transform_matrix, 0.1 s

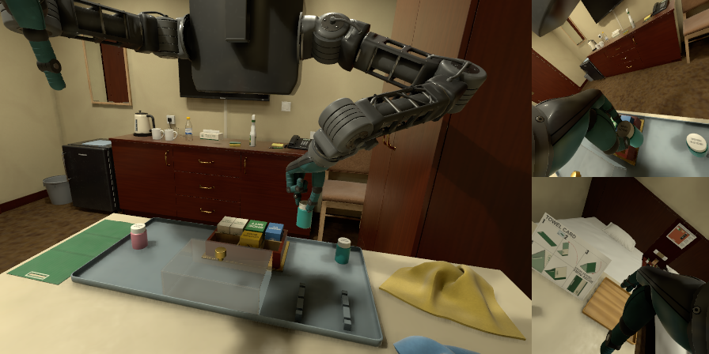R 629 -91 1212, 0 0 -100, 100 0 0, 96, tips 15 -12 123, 21 106 124, 4 106 125, -13 107 122. L 284 224 967, 0 -1 -100, 75 67 -1, 12, tips 15 -29 124, 15 -67 125, 6 -43 65, -10 -41 58. Camera 862 239 1204, -94 -18 -30, -20 98 4
right matrix: -0.001 1.000 0.000 0.629 1.000 0.001 0.001 -0.091 0.001 0.000 -1.000 1.212; gripper: 0.096; thumb: 0.015 -0.012 0.123; index: 0.021 0.106 0.124; middle: 0.004 0.106 0.125; ring: -0.013 0.107 0.122
left matrix: -0.666 0.746 -0.003 0.284 0.746 0.666 -0.014 0.224 -0.008 -0.012 -1.000 0.967; gripper: 0.012; thumb: 0.015 -0.029 0.124; index: 0.015 -0.067 0.125; middle: 0.006 -0.043 0.065; ring: -0.010 -0.041 0.058

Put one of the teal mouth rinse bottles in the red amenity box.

right matrix: -0.001 1.000 0.000 0.629 1.000 0.001 0.000 -0.092 0.000 0.000 -1.000 1.212
left matrix: -0.666 0.746 -0.005 0.290 0.746 0.666 -0.015 0.168 -0.008 -0.014 -1.000 0.968; gripper: 0.000; thumb: 0.016 -0.040 0.121; index: 0.017 -0.056 0.122; middle: 0.006 -0.044 0.063; ring: -0.010 -0.041 0.057
